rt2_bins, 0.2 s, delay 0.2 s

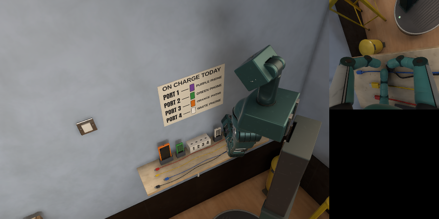R 158 -383 10, -36 -9 -93, 90 24 -37, 17, tips 0 -17 135, 15 9 134, -14 8 134. Base. Camera -116 713 1285, 51 -57 -65, -81 -58 -12

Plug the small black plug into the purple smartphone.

0 129 128 128 128 128 128 217 128 128 128 128 128 128 128 128 128 128 128 128
